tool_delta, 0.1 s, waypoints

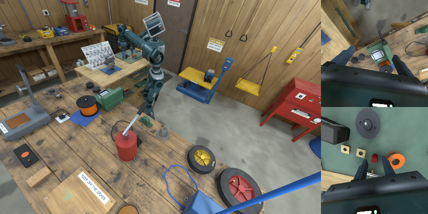R -358 959 2205, -1 100 -1, 7 1 100, 40. L -266 536 1186, 0 100 0, 26 0 -97, 110. Base. Camera 1887, 8 69 72, 99 -12 0

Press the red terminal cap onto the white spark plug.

R498499502 L500500499500500500500 B500500500
